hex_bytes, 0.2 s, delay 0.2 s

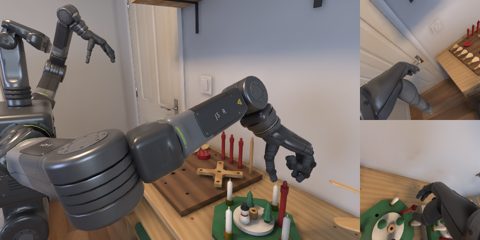R 236 268 440, 4 100 1, 100 -4 3, 39, tips 15 20 125, 24 73 126, 6 74 126, -10 40 63, -22 40 56. L -377 -16 1043, 0 100 0, -86 0 -52, 96, tips 15 12 123, 21 -106 124, 4 -106 125, -13 -107 122, -28 -104 102. Base. Camera 437, -1 27 96, 100 4 0

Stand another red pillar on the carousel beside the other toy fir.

A217A17998008008009578008008008008008008008008008007FF80D8008008007FF8047FF800800800000800800800800800800800800800800800800800800800800800800
